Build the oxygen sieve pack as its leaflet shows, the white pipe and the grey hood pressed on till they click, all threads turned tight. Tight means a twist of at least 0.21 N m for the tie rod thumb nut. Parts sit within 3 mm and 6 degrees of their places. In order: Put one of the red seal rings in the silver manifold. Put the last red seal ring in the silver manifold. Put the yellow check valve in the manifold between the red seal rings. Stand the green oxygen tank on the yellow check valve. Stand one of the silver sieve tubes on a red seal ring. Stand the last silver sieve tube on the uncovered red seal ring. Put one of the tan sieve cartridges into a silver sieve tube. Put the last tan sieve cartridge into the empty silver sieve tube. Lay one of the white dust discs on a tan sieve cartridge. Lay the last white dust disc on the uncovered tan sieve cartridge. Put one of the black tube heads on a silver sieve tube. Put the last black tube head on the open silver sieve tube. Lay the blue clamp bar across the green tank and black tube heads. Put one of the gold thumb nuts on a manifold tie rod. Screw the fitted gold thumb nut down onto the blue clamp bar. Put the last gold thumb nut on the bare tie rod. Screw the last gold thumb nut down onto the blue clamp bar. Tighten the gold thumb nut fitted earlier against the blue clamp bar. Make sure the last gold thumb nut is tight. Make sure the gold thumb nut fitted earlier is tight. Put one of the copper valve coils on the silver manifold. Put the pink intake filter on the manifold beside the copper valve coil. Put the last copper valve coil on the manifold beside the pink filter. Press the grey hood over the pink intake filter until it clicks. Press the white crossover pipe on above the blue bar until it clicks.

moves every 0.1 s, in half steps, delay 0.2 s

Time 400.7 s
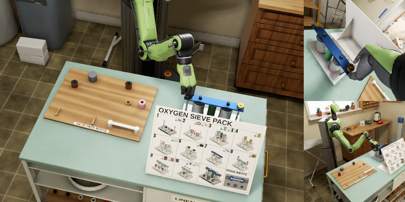C551 R550835531500600499518499402022t515521624i515573625m506543574r490540566e509838595

hold
hold
hold
R504514501
R506526500502498501500
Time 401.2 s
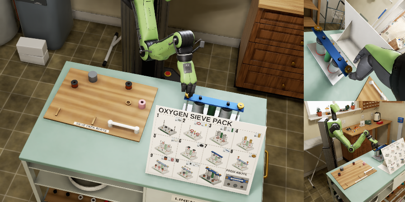C551 R550832531500600499518499402022t515521624i515573625m506543574r490540566e510836594

R506532500
R502528501
R499518502
hold
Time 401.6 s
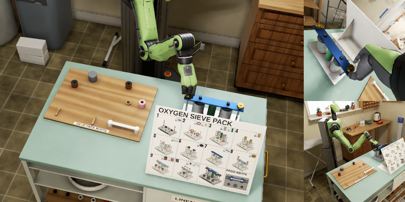C551 R551838531500600500519500402022t515521624i515573625m506543574r490540566e509839596

R502500501
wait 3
Rt500508500i500493500
Rt500511500i500489500
Rt500507500i500492500
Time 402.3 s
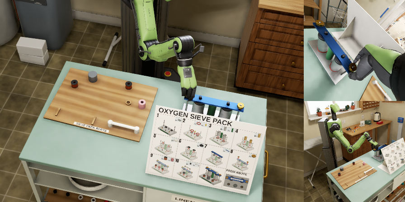C551 R550839532500600500519500402022t515521624i515573625m506543574r490540566e509839597

Rt501511497i501490497m500500499r500500499
Rt503527489i504474489m500500497r500500497
Rt505541480i507461479
Rt505541480m500500497r500500497
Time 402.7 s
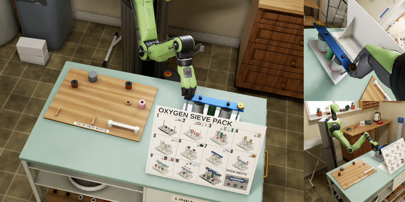C551 R550839532500600500519500402012t515528624i515566625m506543573r490540565e509839597

Rt505542479i508460479m500500497r500500497
Rm500500497
R503498499m500500497r500500497
hold
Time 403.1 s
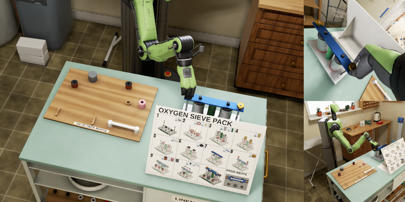C551 R550839532500600500519500402010t515529624i515566625m506543569r490540561e509839597

Rt509541480m500500498
hold
Rt510540480
Rt508541479
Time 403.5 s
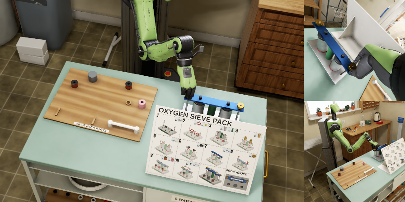C551 R550839532500600500519500402011t517529624i515566625m506543567r490540559e509839597

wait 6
R503498499
R501498498498502499500
hold
R501498498
hold
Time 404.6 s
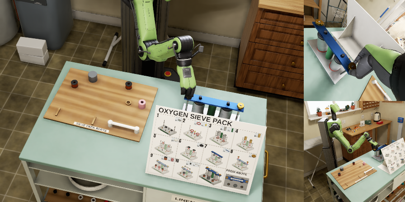C551 R550839532500600500519500402010t518529624i515565625m506543566r490540559e509839597

hold
Rt508540479
Rt509540479
Rt510540479
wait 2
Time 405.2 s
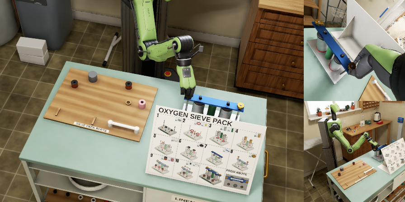C551 R549839532500600500519500402010t520529624i515565625m506543566r490540559e508839597

Rt504540479
hold
hold
R507498499
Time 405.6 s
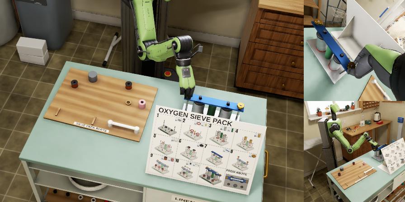C551 R549839532500600500519500402010t524530624i515565624m506543566r490540559e508839597

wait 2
Rt502522492i504478492
Rt501500500i500499500
Rt500499500i500501500
Rt501498500i500503500
Rt501498500i500503500
R500500500t499493500i500507500m500500502r500500502
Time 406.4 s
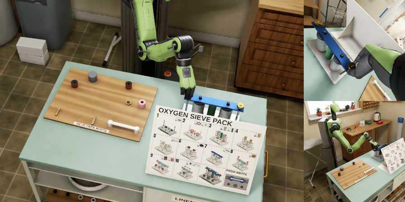C551 R550839531500600500519500402014t522526624i515567625m506543566r490540559e509839597

Rt495493500m500501504r500500504
Rt494495500i500503500m500500506r500500505
Rt494499500m500500505r500500504
Rr500500503
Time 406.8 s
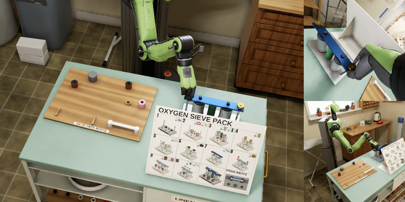C551 R550839531500600499519499402024t520520624i515574625m506544569r490540562e509839597

Rm500500502
hold
hold
R504500501
R506500500500498500500
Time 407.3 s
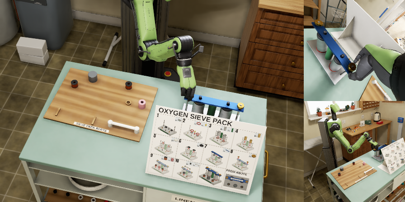C551 R550839531500600499519499402024t515519624i515574625m506543574r490540566e508839597

R506500500
hold
hold
hold
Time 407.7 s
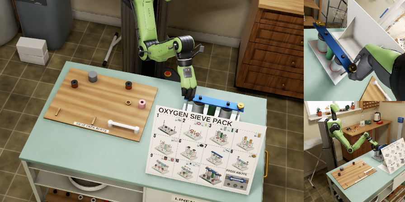C551 R551839531500600500520499402024t515519624i515574625m506543574r490540566e509839597

Rt499508500i500493500
Rt499512500i500489500
Rt500511500i501489500
Rt501504499i501497499
Rt502520493i503482493m500500498r500500498
Rt504535484i506467484m500500497r500500497
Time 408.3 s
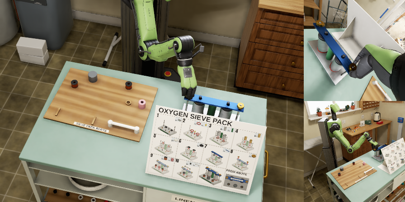C551 R551839532500600500520499402014t515526625i515567626m506543574r490540566e509839597

Rt505541480i507462480m500500497r500500497
Rm500500497r500500497
Rt506542479i508461479m500500497r500500497
Rm500500497r500500497
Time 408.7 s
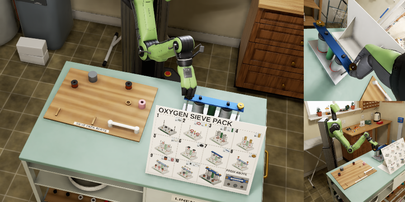C551 R551839532500600500520500402011t515528624i515565624m506543571r490540562e509839597

Rm500500497r500501497
hold
Rm500500497r500501498
Rt509541479
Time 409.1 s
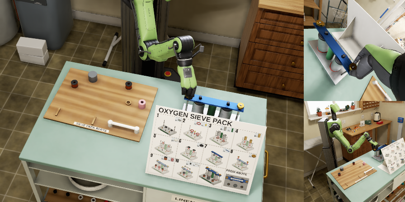C551 R551839532500600500520500402011t515529624i515566624m506543567r490541558e509839597

Rt510541479
hold
R503500499500500500500
hold
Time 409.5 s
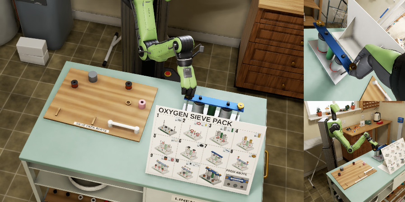C551 R550839532500600500520500402011t517529624i515565624m506543565r490541557e509839597

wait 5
R496498499500504500500
R490498498500506500500
R490500498
hold
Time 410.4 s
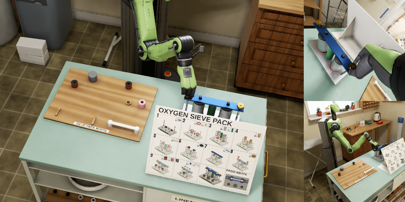C551 R550839532500600500519500402011t519529624i515565624m506543565r490541557e509839597

hold
hold
Rt504541479
Rt503541479
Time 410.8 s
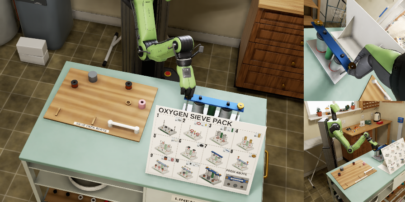C551 R550839532500600500518500402011t522529624i515565624m506543565r490541557e508839597

Rt502541479
R497498497t500540479
Rt499540479
Rt498541479
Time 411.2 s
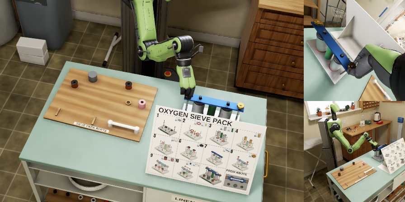C551 R549839532500600500518500402010t524529624i515565624m506543565r490541557e508839597

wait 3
Rt503540479
hold
hold
Rt501540479
Rt499540479
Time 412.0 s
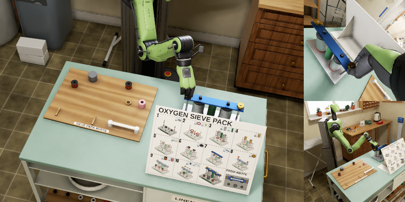C551 R549839531500600500518500402010t525529624i515565624m506543565r490541557e508839597

Rt498540479
hold
hold
hold
Rt502539479
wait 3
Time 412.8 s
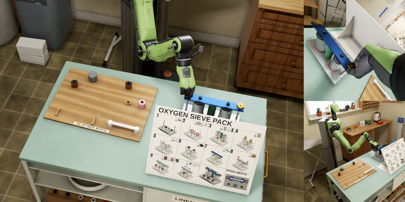C551 R549839531500600500518500402010t527530623i515565624m506543565r490541557e508839597

R499498497t498539480
Rt497539480
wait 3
Rt500521492i504479492
Rt501500500i500499500
Rt500499500i500501500
Rt500498500i500503500
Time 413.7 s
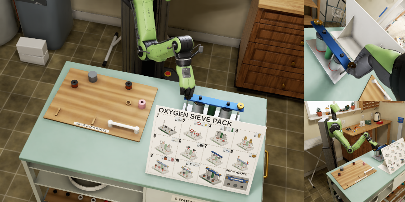C551 R549839531500600500518500402010t527529623i515565624m506543565r490541557e508839597

Rt500498499i500504500
Rt497493500i500507501m500500502r500499502
Rt491492501m500500506r500499505
Rt491495501m500500506r500499506
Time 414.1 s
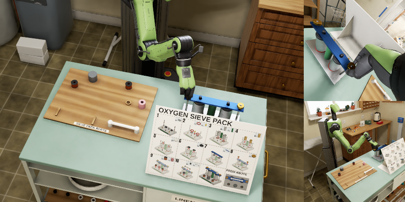C551 R549839531500600500517500402016t527525623i515569624m506543565r490541557e508839597

Rt493499500m500500506r500500506
Rt496501500m500500504
Rt497501500
Rr500500501
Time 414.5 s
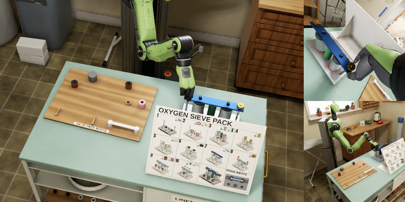C551 R549839531500600500517500402024t518519624i515573625m506543572r490540564e508839597

hold
R504500501
R510500502500496500500
R510500502
hold
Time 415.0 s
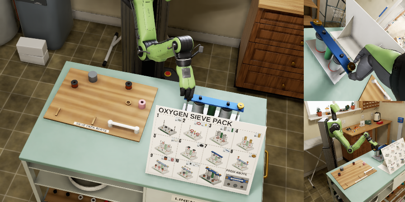C551 R550839531500600500518500402024t515520624i515573625m506543574r490540566e509839597

R502500501
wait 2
Rt500508500i500492500
Rt499512500i500488500
hold
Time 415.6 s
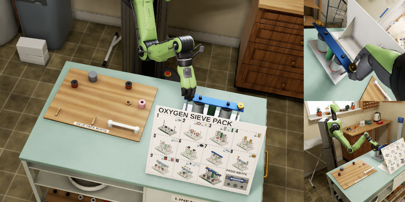C551 R550839531500600500519500402021t515521624i515572625m506543574r490540566e509839597

Rt501510498i502489497r500500499
Rt503527490i505473489m500500498r500500497
Rt505540480i507461478m500500497
R502500501t505541480i506460478m500500497r500500497
Rt506543478i506458476m500500497r500500497
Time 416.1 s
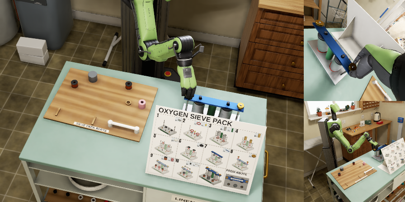C551 R550839531500600500519500402012t515528624i517566626m507543572r490540564e509839597

Ri507459477m500500497
Rm500500497r500500497
Rt506541479i508460478m500500497
Rt509540480
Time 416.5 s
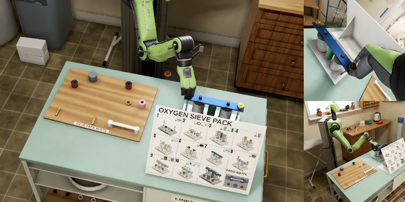C551 R550839531500600500519500402010t515529624i515565625m507543568r490540560e509839597

Rt510540480
hold
Rt510540479
hold
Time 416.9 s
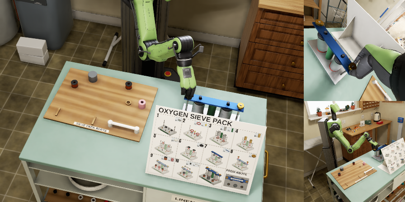C551 R550839531500600500519500402010t516529624i515565625m507543566r490540559e509839597

R504500500500500500500t509540480
hold
hold
hold
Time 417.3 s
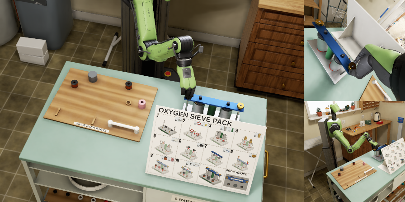C551 R550839531500600500519500402010t518529624i515565625m507543566r490540559e509839597

hold
R500498500500502500500
R496498499500504500500
hold
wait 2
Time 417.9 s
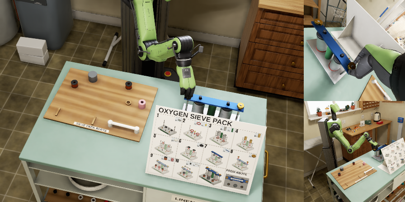C551 R549839531500600500518500402010t520529624i515564625m507543566r490540559e508839597

Rt507540480
hold
Rt508540480
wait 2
Rt505540480
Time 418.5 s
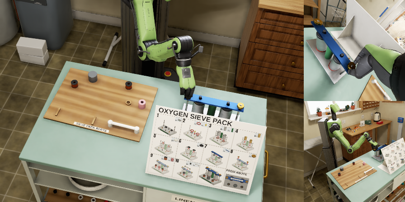C551 R549839531500600500518500402010t521529624i515564625m507543566r490540559e508839597

hold
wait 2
Rt506540480
hold
hold
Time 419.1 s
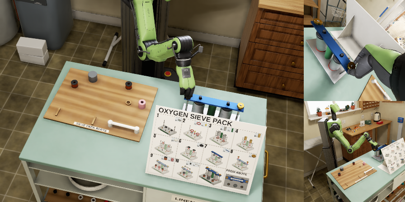C551 R549839531500600500518500402010t522529624i515564625m507543566r490540559e508839597

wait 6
Rt503522493i504479492
Rt501500500i500499500
Rt500499500i500501500
R502500501t501498500i500502500
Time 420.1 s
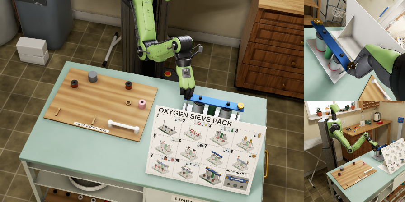C551 R549839531500600500518500402011t523528624i515564625m507543566r490540559e508839597

Rt501498500i500503500
Rt499492499i500508500m500500502r500500502
Rt495493500i500509500m500500505r500500504
Rt494496500i500505500m500500506r500500505
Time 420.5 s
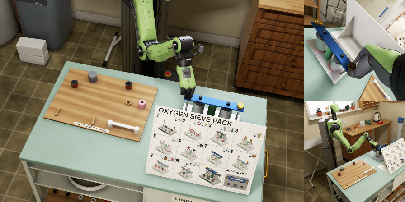C551 R549839531500600500518500402016t523525625i515568625m507543566r490540559e508839597

Ri500500501m500500505r500500505
Rt497501500i500498500
Ri500499500m500501502
hold
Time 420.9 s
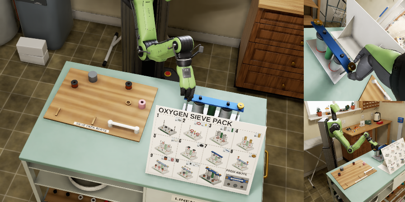C551 R549839531500600500518500402025t517519624i515575626m507543573r490540565e508839597

hold
R506500500500498500500
R511500500500496500500
hold
R504498500
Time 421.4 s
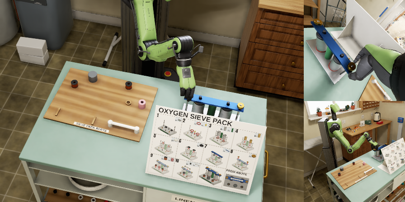C551 R550839531500600500519500402024t515520624i515574625m507544574r490540566e509839597

R502498501
hold
hold
hold
